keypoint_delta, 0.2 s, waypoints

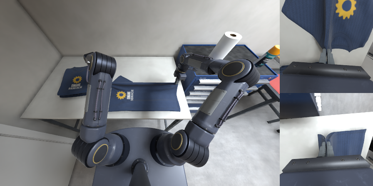R 309 617 500, -1 100 -9, 0 -9 -100, 4. L -320 615 500, 0 100 -9, -1 -9 -100, 3. Base. Head 0 57. Camera 1536, 0 84 54, 100 0 0

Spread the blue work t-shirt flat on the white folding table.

R500479485501500486501499495 L500479484501499495501500486 B500500500
